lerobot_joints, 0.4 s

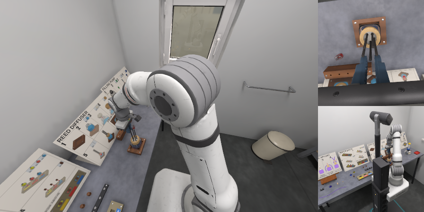R joints -61 23 109 0 49 152, 297 427 214, 0 -2 -100, -100 1 0, 13. Torso joints 512. Base. Camera 2 169 766, 68 17 -71, 24 -97 0
{"j1.pos": -61.1, "j2.pos": 22.9, "j3.pos": 108.9, "j4.pos": -0.5, "j5.pos": 49.1, "j6.pos": 152.3, "grip.pos": 12, "t1.pos": 512.2, "forward.pos": 0.0, "left.pos": 0.0, "turn_left.pos": 0.0}

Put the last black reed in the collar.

{"j1.pos": -61.8, "j2.pos": 19.0, "j3.pos": 106.5, "j4.pos": -0.4, "j5.pos": 55.3, "j6.pos": 152.9, "grip.pos": 12, "t1.pos": 512.3, "forward.pos": 0.0, "left.pos": 0.0, "turn_left.pos": 0.0}
